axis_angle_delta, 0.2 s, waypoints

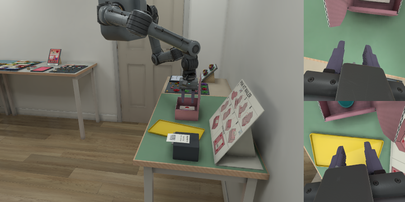R 500 -193 154, -2 8 -100, 96 29 0, 40. L 412 154 165, 24 -14 -96, -95 -23 -21, 40. Base. Camera 846 -1294 605, -42 83 -37, 89 45 -1

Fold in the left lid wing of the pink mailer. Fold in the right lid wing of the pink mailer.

right position: 5.4 2.1 5.4; rotation: 0.87 0.50 0.04 0.2
left position: 4.5 0.2 2.0; rotation: -0.75 0.63 0.21 13.0
base: 0.0 0.0 0.0
